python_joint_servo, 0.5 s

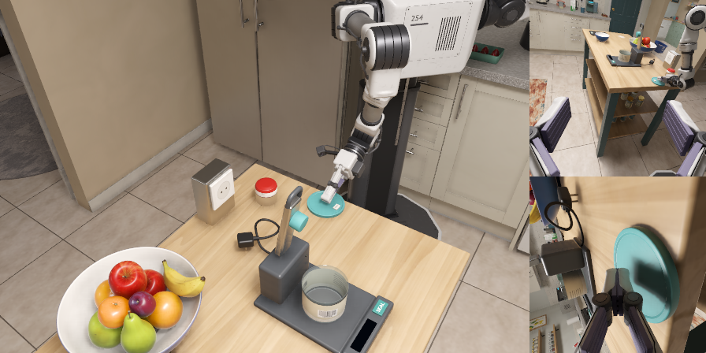R joints 106 5 129 -142 -81 105, 479 -406 30, 60 -65 -46, -32 34 -89, 0. L joints 169 73 104 16 -51 86, 514 365 353, 40 -90 -14, -89 -42 16, 96. Torso joints 754. Camera 1371 -692 868, -77 10 -63, 16 99 -4
right.servo_j([1.856, 0.082, 2.260, -2.473, -1.417, 1.826])
right.gripper.move(0.000)
left.servo_j([2.947, 1.267, 1.824, 0.283, -0.890, 1.500])
left.gripper.move(0.096)
torso.move(0.754)

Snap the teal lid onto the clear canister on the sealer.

right.servo_j([1.821, 0.020, 2.279, -2.436, -1.432, 1.894])
left.servo_j([2.943, 1.261, 1.823, 0.290, -0.890, 1.495])
